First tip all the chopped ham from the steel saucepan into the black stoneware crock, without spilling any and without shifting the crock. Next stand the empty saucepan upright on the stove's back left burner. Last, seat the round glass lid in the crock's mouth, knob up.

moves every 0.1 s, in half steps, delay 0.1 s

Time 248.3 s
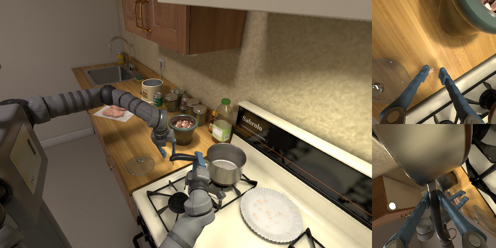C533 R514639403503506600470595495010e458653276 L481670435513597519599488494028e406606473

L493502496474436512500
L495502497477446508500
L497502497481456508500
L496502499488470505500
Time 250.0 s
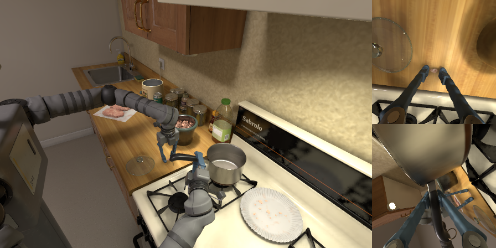C533 R514639403503506600470595495010e458653276 L480675434498600502584500554028e408606472

hold
hold
hold
L500502500500500500480
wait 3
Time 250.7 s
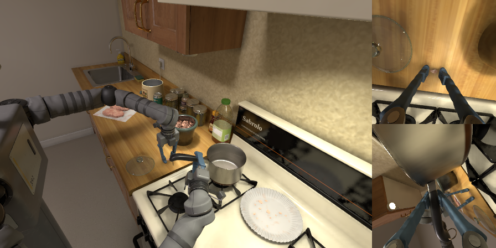C533 R514639403503506600470595495010e458653276 L480676434498600502584500555028e408606472

hold
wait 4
L500498500
L500492500
L500482500
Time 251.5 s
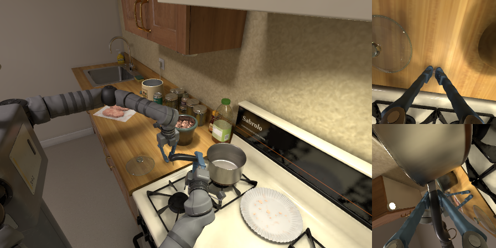C533 R514639403503506600470595495010e458653276 L480677434498600502584500555007e408607472

L500474500
L500466500
L500466500
L498470499
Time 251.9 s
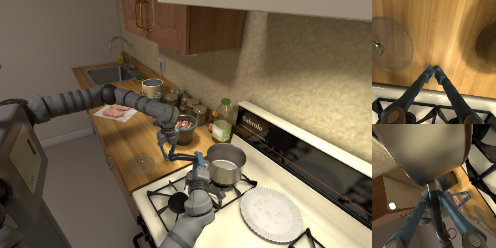C533 R514639403503506600470595495010e458653276 L481672434498600502584500555006e408604472

L498480501
hold
L500494500
hold
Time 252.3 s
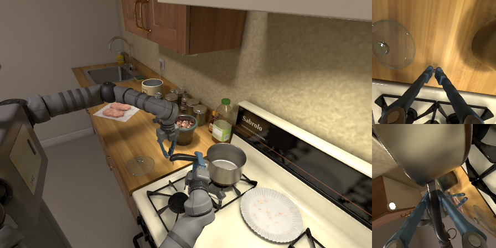C533 R514639403503506600470595495010e458653276 L480669434498600502584500555006e407602472

hold
hold
L501488502500502500500
L502474507500504500500
